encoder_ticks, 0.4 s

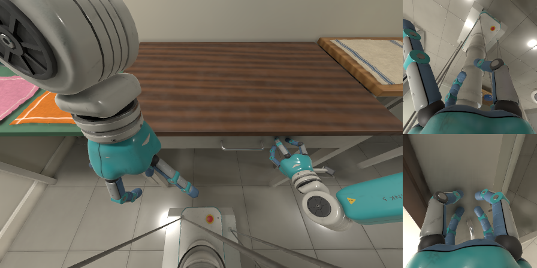R joints 33 35 -114 80 -46 -82 10, 372 -279 751, 95 -1 -31, -21 72 -66, 33, tips 0 -25 125, 22 0 123, 0 21 123, -25 0 125. L joints 61 32 -89 121 -108 82 87, 213 103 911, -23 6 -97, 94 -26 -23, 24, tips 0 19 123, 96 0 108, 0 -19 123, -95 0 110. Torso joints 576. Base. Head -1 56. Camera 146 -1 1158, 56 -1 -83, -1 -100 0
2419,2446,746,2954,1527,1117,2159,33,0,-25,125,22,0,123,0,21,123,-25,0,125,2743,2408,1031,3426,816,2980,3039,24,0,19,123,96,0,108,0,-19,123,-95,0,110,576,0,0,2048,2041,2683

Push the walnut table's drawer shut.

2423,2450,748,2961,1530,1118,2156,31,0,-23,124,22,0,123,0,21,123,-28,0,126,2743,2408,1032,3425,817,2979,3038,24,0,19,123,96,0,109,0,-19,123,-96,0,108,576,0,0,2048,2040,2683
